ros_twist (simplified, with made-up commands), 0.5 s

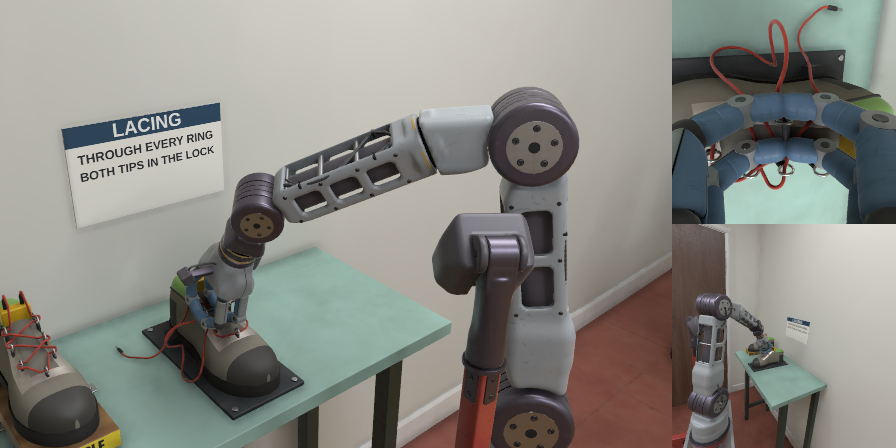R 701 352 106, 44 18 -88, 88 12 47, 0, tips 19 -5 131, 18 5 132, -18 8 131, -18 -6 131. Base. Camera -188 696 697, 76 -51 -41, -55 -84 2

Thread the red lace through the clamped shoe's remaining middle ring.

twist: {linear: {x: -0.010, y: -0.033, z: 0.027}, angular: {x: -0.09, y: 0.00, z: -0.05}}
gripper: {position: 0.000}
thumb: {thumb_x: 0.000, thumb_y: 0.000, thumb_z: 0.000}
index: {index_x: 0.000, index_y: 0.000, index_z: 0.000}
middle: {middle_x: 0.000, middle_y: -0.002, middle_z: -0.001}
ring: {ring_x: 0.000, ring_y: 0.000, ring_z: 0.000}
cmd_vel: {linear: {x: 0.000, y: 0.000}, angular: {z: 0.000}}
